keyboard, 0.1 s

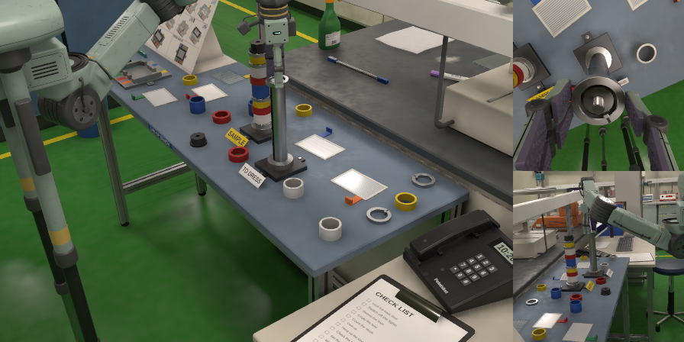R 16 582 1341, 1 100 0, 9 0 -100, 55. Base. Camera 843, -3 53 84, 100 6 0

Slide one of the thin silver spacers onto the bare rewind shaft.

> a1 f9 l4 x2
